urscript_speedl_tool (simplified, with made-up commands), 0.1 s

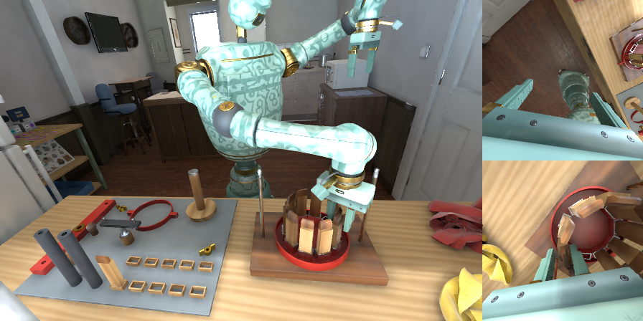R 206 403 398, 1 100 0, -72 1 70, 30. L 416 116 827, 0 100 0, -81 0 -59, 110. Base. Camera 543, -4 47 88, 100 9 0

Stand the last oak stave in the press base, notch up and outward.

right: speedl(in_tool([0.011, -0.001, -0.185, 0.00, 0.00, 0.00]), a=5)
right: rq_move(186)
left: speedl(in_tool([0.000, 0.000, 0.000, 0.00, 0.00, 0.00]), a=5)
left: rq_move(0)
set_base([0.000, 0.000, 0.00])
